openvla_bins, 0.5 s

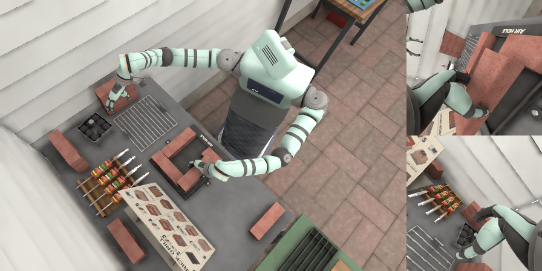R -360 -135 1147, -6 42 91, -71 61 -33, 73, tips 13 -3 104, 20 81 105, 5 82 105. L -31 173 1233, -27 59 76, 69 67 -27, 51, tips 14 -9 105, 20 -72 105, 6 -72 106. Base. Camera 1295, 6 -42 -91

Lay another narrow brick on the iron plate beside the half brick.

128 128 128 128 128 128 230 128 128 128 128 128 128 128 128 128 126 141 154 128 126 131 113 128 128 128 128 128 128 128 128 128 128 128 128
